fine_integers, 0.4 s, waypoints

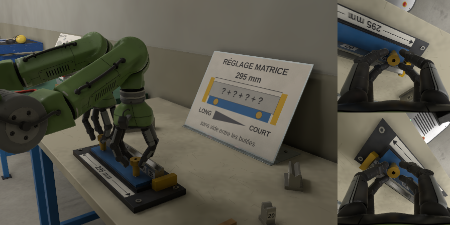R 449 -77 81, 0 0 -100, -72 69 0, 22, tips 18 -19 147, 18 19 147, -18 19 147, -18 -19 147. L 447 123 82, 0 0 -100, -35 94 0, 23, tips 18 19 147, 18 -20 147, -18 -19 146, -18 19 146. Base. Camera 80 -773 441, 53 79 -29, 83 -56 -1
44869,-7673,8108,-12380,28843,24,2211,1841,-1863,14675,1842,1949,14652,-1842,1943,14663,-1842,-1921,14668,44729,12286,8177,5544,-30909,2,2296,1829,1934,14655,1842,-1962,14658,-1842,-1932,14643,-1842,1937,14626,0,0,0

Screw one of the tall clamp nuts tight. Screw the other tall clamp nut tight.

44850,-7721,8047,-23956,20247,-18,2223,1843,-1861,14679,1842,1967,14651,-1842,1955,14656,-1842,-1987,14635,44732,12320,8145,19052,-25023,-37,2309,1825,1948,14663,1842,-1993,14672,-1842,-1901,14634,-1842,2001,14632,-20,6,1
